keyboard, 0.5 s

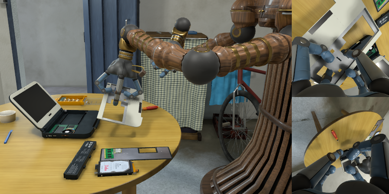R 85 292 1292, -37 82 -44, -57 -57 -59, 15, tips 0 0 179, 34 0 132, 0 34 132, -34 0 132. L -120 360 1075, -21 97 -14, 8 -12 -99, 17, tips 0 15 180, 35 0 132, 1 -22 185, -35 0 132. Camera 463, 1 30 95, 100 -2 0

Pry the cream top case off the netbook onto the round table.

R> f1 L> d32 f52 s1 i1 q2 l7 x15
